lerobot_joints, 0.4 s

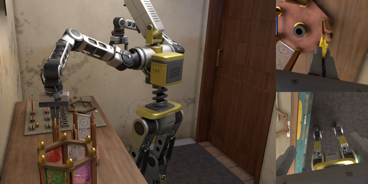R joints 113 13 -80 99 114 -101 89, 341 9 331, 0 0 -100, 0 -100 0, 110. L joints 149 60 64 77 57 70 9, -80 687 185, 0 0 -100, 54 84 0, 3. Torso joints 469. Base. Camera -1016 1147 633, 68 -67 -30, -69 -72 3
{"right_j1.pos": 112.5, "right_j2.pos": 13.5, "right_j3.pos": -80.3, "right_j4.pos": 98.7, "right_j5.pos": 114.4, "right_j6.pos": -100.6, "right_j7.pos": 89.4, "right_grip.pos": 100, "left_j1.pos": 148.9, "left_j2.pos": 60.2, "left_j3.pos": 64.5, "left_j4.pos": 76.8, "left_j5.pos": 56.9, "left_j6.pos": 70.4, "left_j7.pos": 9.4, "left_grip.pos": 3, "t1.pos": 469.3, "forward.pos": 0.0, "left.pos": 0.0, "turn_left.pos": 0.0}

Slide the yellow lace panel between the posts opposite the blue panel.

{"right_j1.pos": 112.5, "right_j2.pos": 13.4, "right_j3.pos": -80.4, "right_j4.pos": 98.6, "right_j5.pos": 114.4, "right_j6.pos": -100.6, "right_j7.pos": 89.4, "right_grip.pos": 100, "left_j1.pos": 148.4, "left_j2.pos": 62.3, "left_j3.pos": 67.7, "left_j4.pos": 77.1, "left_j5.pos": 57.4, "left_j6.pos": 66.7, "left_j7.pos": 9.2, "left_grip.pos": 3, "t1.pos": 469.3, "forward.pos": 0.0, "left.pos": 0.0, "turn_left.pos": 0.0}
